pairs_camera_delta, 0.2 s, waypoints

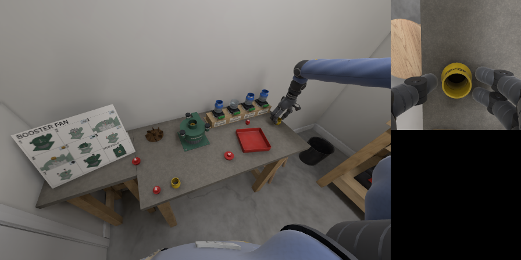R 586 -79 1025, 0 69 73, -94 26 -24, 48, tips 0 -36 176, 15 35 178, -15 34 178. Base. Camera 1537, -1 -69 -73

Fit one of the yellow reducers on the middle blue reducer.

position x=+0 y=+0 z=+1 rotation rx=+0.1 ry=+0.0 rz=+0.0 grip=-8 thumb thumb_x=+0 thumb_y=+4 thumb_z=+0 index index_x=+0 index_y=-4 index_z=+0 middle middle_x=+0 middle_y=-4 middle_z=+0 | base forward=+0 left=+0 turn_left=+0.0
